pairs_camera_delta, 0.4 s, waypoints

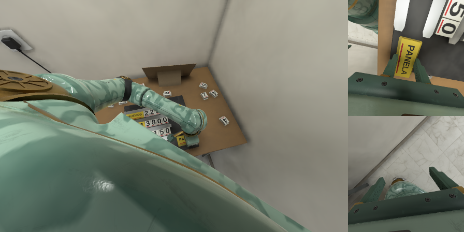R 270 584 659, 32 63 71, -31 78 -55, 110. L 65 111 576, 1 46 89, -23 -86 45, 39. Base. Head 32 63. Camera 1415, 0 -45 -89

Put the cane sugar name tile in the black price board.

R: position x=+0 y=+0 z=+0 | L: position x=-2 y=+5 z=+16 grip=-10 | base forward=+0 left=+0 turn_left=+0.0
